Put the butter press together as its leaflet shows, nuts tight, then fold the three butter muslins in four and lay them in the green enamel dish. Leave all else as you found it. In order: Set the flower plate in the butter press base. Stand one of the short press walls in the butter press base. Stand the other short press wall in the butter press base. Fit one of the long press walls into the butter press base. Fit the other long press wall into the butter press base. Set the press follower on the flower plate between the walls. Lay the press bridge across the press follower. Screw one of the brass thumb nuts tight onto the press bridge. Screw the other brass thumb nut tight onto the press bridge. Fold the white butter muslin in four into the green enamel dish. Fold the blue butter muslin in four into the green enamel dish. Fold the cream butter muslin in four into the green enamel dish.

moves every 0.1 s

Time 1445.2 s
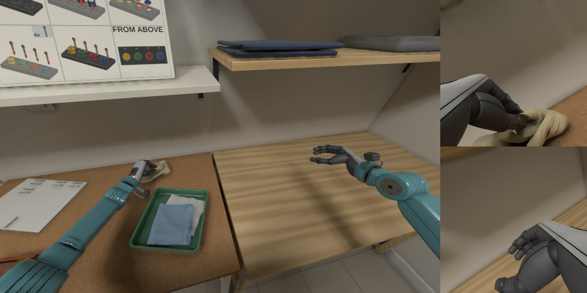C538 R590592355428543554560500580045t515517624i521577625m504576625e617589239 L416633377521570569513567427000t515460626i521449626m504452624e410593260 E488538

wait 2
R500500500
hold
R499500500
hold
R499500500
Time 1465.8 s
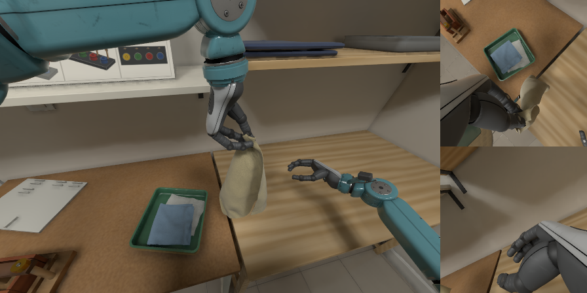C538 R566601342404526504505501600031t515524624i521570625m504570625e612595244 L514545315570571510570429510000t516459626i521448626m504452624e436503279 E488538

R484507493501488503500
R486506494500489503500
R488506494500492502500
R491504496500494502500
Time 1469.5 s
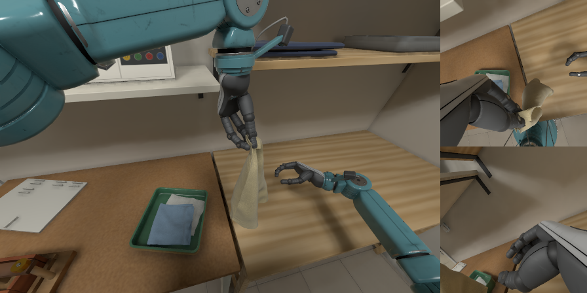C538 R555604339404519477477500597025t515527625i521567625m504567625e607598255 L515545312540576448546435440000t515458625i521448626m504452624e447506281 E488538

R497500501 L501500500501513501500
R497499502500499500500 L501500499501513500500
R497499502500498500500 L501500499501514500500
R497499501 L501500500501514501500
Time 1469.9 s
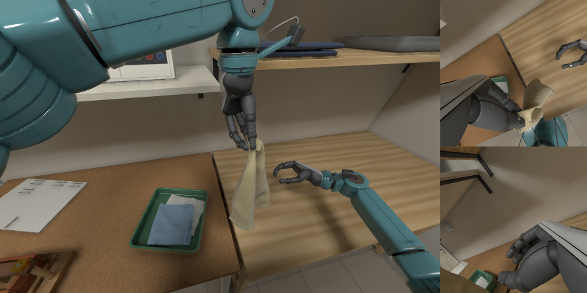C538 R554603339405518475475500597025t515527625i521567625m504567625e606598256 L515545311529577443534436431000t515458625i521448626m504452624e450507281 E488538

R497500501500498501500 L502500500501514501500
R497500501 L501499499501513500500
R497499502500498500500 L501500499501513500500
R497499502500498500500 L501500500501514501500e508498497
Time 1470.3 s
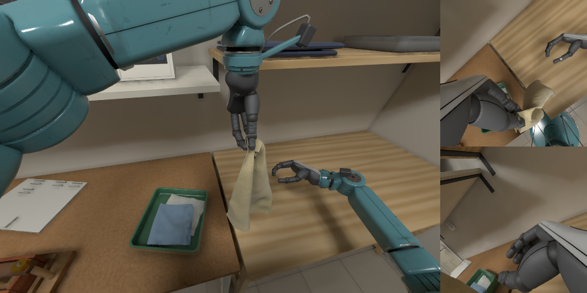C538 R553603340406518472472500596025t515527625i521567625m504567625e605598258 L515545311516578439520437425000t515458625i521448626m504452624e453508281 E488538

R497499501 L502500500501514501500
R496499501499498501500 L501499500502513500500
R496499502499497501500 L501500500501513499500
R496499502500497501500 L501500500501514499500e505495497
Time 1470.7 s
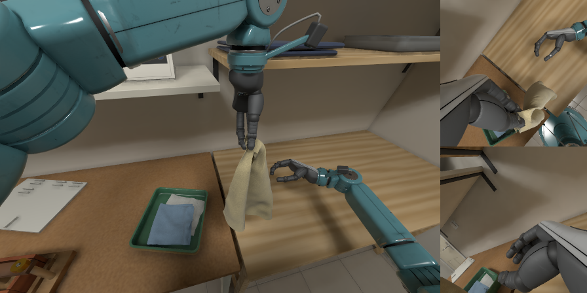C538 R551602340406516469469501595025t515527625i521567625m504567625e605598261 L515544311503579439504439421000t515458625i521448626m504452624e455508281 E488538

R496499502500497501500 L501500500501514500500
R495499502500497500500 L500499499501514500500
R495499502500497500500 L500500500501514500500
R495499502500497501500 L501500500501513500500
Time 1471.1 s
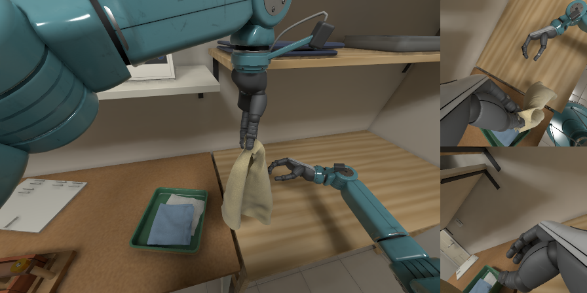C538 R549602341408516465465500594025t515527625i521567625m504567625e603598264 L514544311491580441487440421000t515458625i521448626m504452624e457507280 E488538

R495499502499497501500 L502500499501513499500
R495499502499497501500 L501500499501514499500
R495499503500497501500 L500500500501514500500
R495499502500497500500 L501500500500513500500
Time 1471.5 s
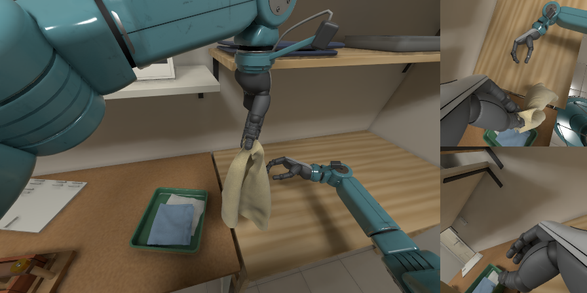C538 R547601342409514461460500592025t515527625i521567625m504567625e602597267 L515544311480581445471441424000t515458625i521448626m504452624e459507280 E488538

R495499502500497500500 L501500499500513500500
R495499502500498501500 L500500499501514500500
R495499502499497501500 L500500499501514500500
R495498502499497500500 L501500499501514500500e502498498
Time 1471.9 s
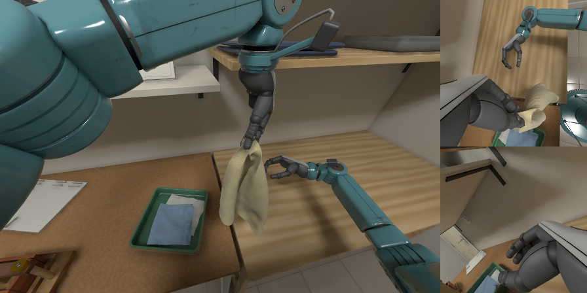C538 R545601342411513457456501590025t515527625i521567625m504567625e600597270 L514544311469581451457442431000t515458625i521448626m504451624e460508280 E488538

R495499503500497500500 L501500499500514500500
R495499502500497501500 L501500499500514499500e502495496
R495499502500497501500 L500500499500513499500
R495499502500498501500 L500499499500513500500
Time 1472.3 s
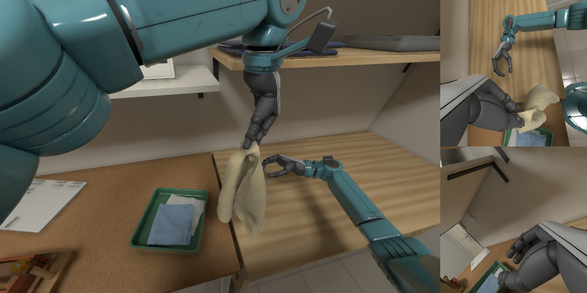C538 R543600343413512453453501588025t515527625i521567625m504567625e598596273 L514544311460582458443442441000t514457625i521448626m504451624e461506279 E488538

R495499502500498501500 L500499499500514500500
R496499502500497501500 L500500500500514500500
R496499502500497500500 L500500500500513500500
R495499502499497500500 L501501499500513500500
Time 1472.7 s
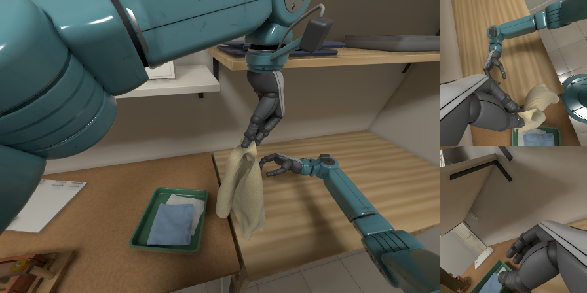C538 R541600344414511449449500586025t515527625i521567625m504567625e596596276 L514544311453582467433442454000t514457625i521448626m504451624e462507279 E488538

R495499502499497501500 L501500499500513500500
R496499502500498501500 L500500499500513500500
R496499502500498500500 L500500500500512500500
R496499501500498500500 L500500500500511500500
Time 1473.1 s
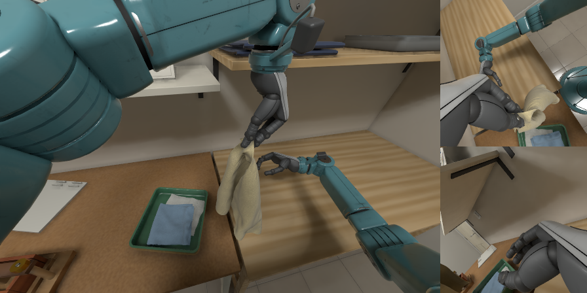C538 R539599344416510446446500584025t515527625i521567625m504567625e594595279 L514544311447582477425442467000t514457625i521449626m504451625e463508279 E488538

R497499501500498501500 L500500499500510500500e501496498
R497499502500498501500 L499500499500509500500
R497499501500498500500 L499500500500508500500e501494497
R497500501500498500500 L500500500499508500500
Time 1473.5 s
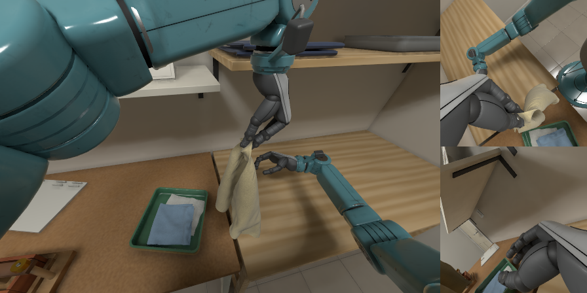C538 R538599345418509444443500582025t515527625i521567625m504567625e593595281 L514544311445582484421442478000t514457625i521449626m504451625e463507278 E488538

R498500501 L500499500500507500500
R498500501500499500500 L500500500500507500500
R498500501499499500500 L500500500500506500500
R498499501 L500500500500505500500
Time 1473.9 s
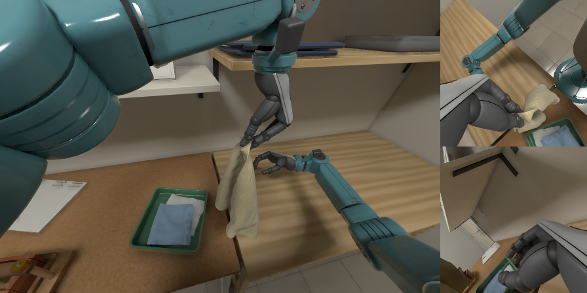C538 R537599345419509442442500581025t515527625i521567625m504567625e592594282 L514544311443582490419442486000t514457625i521449626m504451625e464507278 E488538

R499499501500499500500 L500500500500504500500
R499499500 L500500499500504500500
R499500500500499501500 L500500499500503500500
hold
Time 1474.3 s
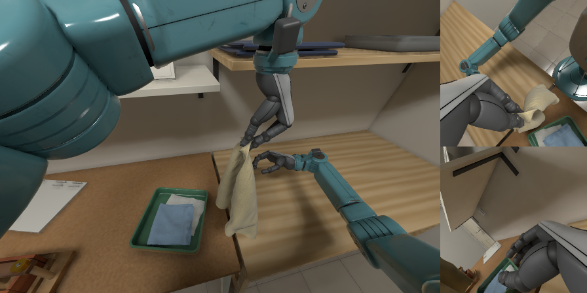C538 R537599345420508441441500581025t515527625i521567625m504567625e591594283 L514544311443582493419442490000t514457625i521449626m504451625e464507278 E488538

hold
hold
hold
hold
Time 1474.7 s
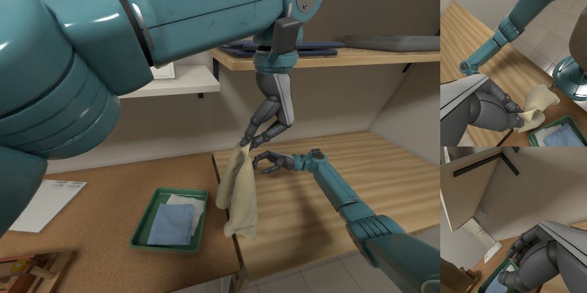C538 R537599345420508441441500581025t515527625i521567625m504567625e591594283 L514544311443582493419442490000t514457625i521449626m504451625e464507278 E488538

hold
hold
R497500498
R494500496501499501500
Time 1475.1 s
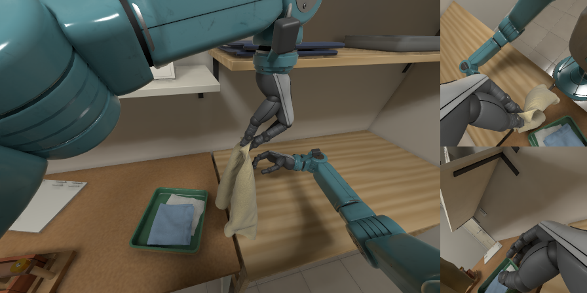C538 R536599345420508441441500581025t515527625i521567625m504567625e591594283 L514544311443582493419442490000t514457625i521449626m504451625e464507278 E488538

R491500492501499502500
R488499490501499503500
R486500488502499503500
R486500488502499503500
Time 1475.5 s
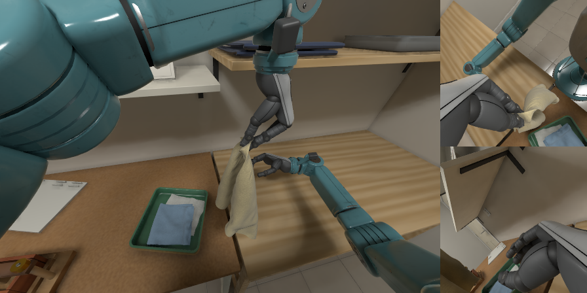C538 R531599341420507440440496580025t515527625i521567625m504567625e590597280 L514544311443582493419442490000t514457625i521449626m504451625e464507278 E488538

R486500488502498503500e499506492
R486500488502498503500
R485500487501499503500
R485500487501499504500
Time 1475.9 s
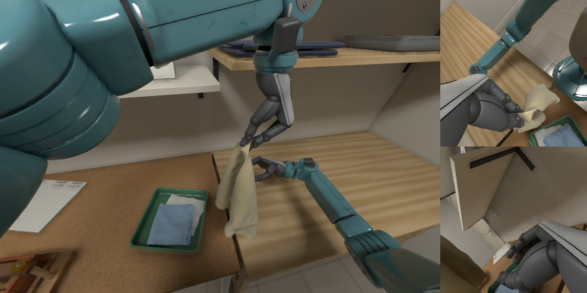C538 R525598336421505438438491578025t515527625i521567625m504567625e589600276 L514544311443582493419442490000t514457625i521449626m504451625e464507278 E488538

R486500487502499504500
R486500488502499504500
R486500488502499504500
R487500489502499503500
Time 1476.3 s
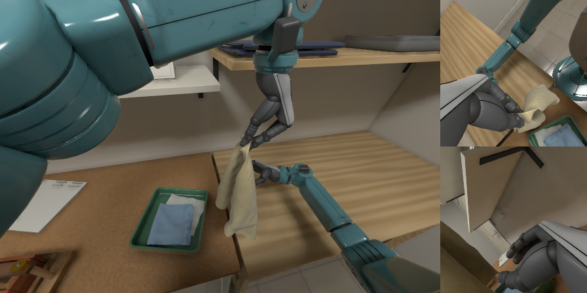C538 R519598330422502437438485577025t515527625i521567625m504567625e586604272 L514544311443582493419442490000t514457625i521449626m504451625e464507278 E488538

R490500491501499502500
R493500494501499502500
hold
hold
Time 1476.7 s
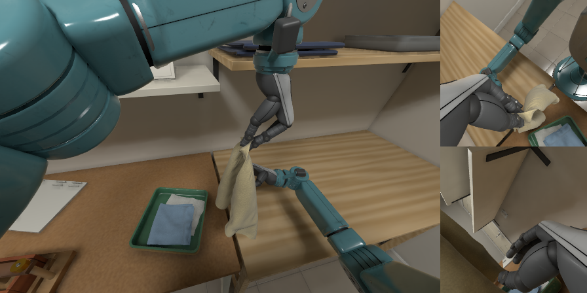C538 R516598327423501436437482576025t515527625i521567625m504567625e584605271 L514544311443582493419442490000t514457625i521449626m504451625e464507278 E488538

R500500500
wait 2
R498500499
R496500498499501500500
R493500497
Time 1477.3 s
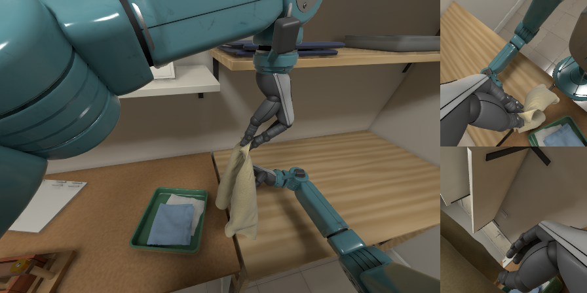C538 R515598327422500437438483576025t515527625i521567625m504567625e584606270 L514544311443582493419442490000t514457625i521449626m504451625e464507278 E488538

R491500497499501499500
R490500496498501499500
R490500496498501499500
R490500496499501499500
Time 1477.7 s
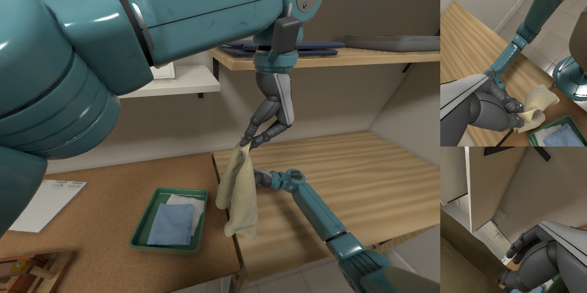C538 R511598325422500438439486578025t515527625i521567625m504567625e583607268 L514544311443582493419442490000t514457625i521449626m504451625e464507278 E488538

R490500496499501499500
R490500496499501499500
R491500496499501499500
R493500497499501500500
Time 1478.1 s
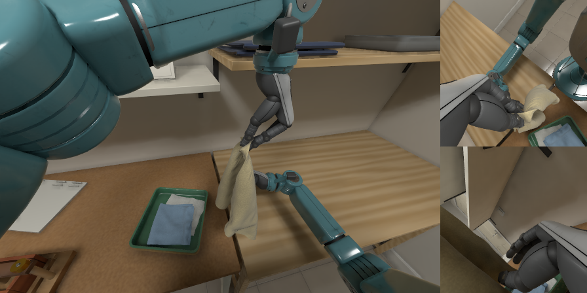C538 R507598324421500439440487579025t515527625i521567625m504567625e583608267 L514544311443582493419442490000t514457625i521449626m504451625e464507278 E488538

R494500498499501500500
hold
hold
hold
R498501499t500506500i500496500m500495500
